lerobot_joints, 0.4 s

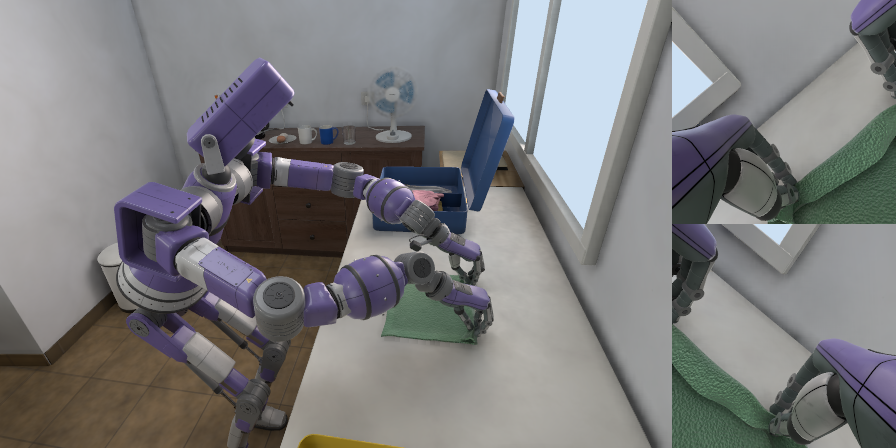R joints 105 24 -76 67 40 -51 44, 742 -95 29, 22 0 -98, 96 15 22, 0, tips 15 37 125, 22 53 126, 2 50 125, -12 47 121. L joints 109 22 -83 67 39 -52 52, 739 74 28, 22 1 -98, -97 12 -21, 0, tips 19 -43 123, 21 -56 126, 4 -50 123, -12 -48 122. Torso joints 340. Base. Camera 631 -801 690, -24 84 -49, 97 23 -7
{"right_j1.pos": 105.3, "right_j2.pos": 24.2, "right_j3.pos": -75.6, "right_j4.pos": 67.4, "right_j5.pos": 39.8, "right_j6.pos": -51.4, "right_j7.pos": 43.7, "right_grip.pos": 0, "right_thumb_x.pos": 15.1, "right_thumb_y.pos": 37.3, "right_thumb_z.pos": 125.3, "right_index_x.pos": 21.5, "right_index_y.pos": 52.7, "right_index_z.pos": 126.4, "right_middle_x.pos": 1.9, "right_middle_y.pos": 50.0, "right_middle_z.pos": 125.1, "right_ring_x.pos": -12.0, "right_ring_y.pos": 46.7, "right_ring_z.pos": 121.1, "left_j1.pos": 108.9, "left_j2.pos": 21.8, "left_j3.pos": -82.5, "left_j4.pos": 67.2, "left_j5.pos": 39.2, "left_j6.pos": -52.5, "left_j7.pos": 51.8, "left_grip.pos": 0, "left_thumb_x.pos": 18.7, "left_thumb_y.pos": -43.3, "left_thumb_z.pos": 122.9, "left_index_x.pos": 21.1, "left_index_y.pos": -56.4, "left_index_z.pos": 126.0, "left_middle_x.pos": 3.7, "left_middle_y.pos": -49.6, "left_middle_z.pos": 123.3, "left_ring_x.pos": -12.4, "left_ring_y.pos": -48.1, "left_ring_z.pos": 121.6, "t1.pos": 339.9, "forward.pos": 0.0, "left.pos": 0.0, "turn_left.pos": 0.0}

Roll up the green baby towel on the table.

{"right_j1.pos": 101.4, "right_j2.pos": 29.2, "right_j3.pos": -76.7, "right_j4.pos": 78.8, "right_j5.pos": 23.7, "right_j6.pos": -49.5, "right_j7.pos": 56.7, "right_grip.pos": 0, "right_thumb_x.pos": 20.0, "right_thumb_y.pos": 77.5, "right_thumb_z.pos": 103.7, "right_index_x.pos": 18.4, "right_index_y.pos": 26.8, "right_index_z.pos": 113.7, "right_middle_x.pos": 4.6, "right_middle_y.pos": 39.7, "right_middle_z.pos": 119.2, "right_ring_x.pos": -12.0, "right_ring_y.pos": 46.8, "right_ring_z.pos": 121.2, "left_j1.pos": 104.8, "left_j2.pos": 26.7, "left_j3.pos": -82.5, "left_j4.pos": 78.7, "left_j5.pos": 22.5, "left_j6.pos": -52.1, "left_j7.pos": 63.8, "left_grip.pos": 0, "left_thumb_x.pos": 19.8, "left_thumb_y.pos": -73.6, "left_thumb_z.pos": 105.9, "left_index_x.pos": 19.4, "left_index_y.pos": -33.9, "left_index_z.pos": 115.5, "left_middle_x.pos": 4.4, "left_middle_y.pos": -43.7, "left_middle_z.pos": 119.9, "left_ring_x.pos": -12.4, "left_ring_y.pos": -48.1, "left_ring_z.pos": 121.6, "t1.pos": 339.5, "forward.pos": -0.1, "left.pos": 0.0, "turn_left.pos": 0.0}
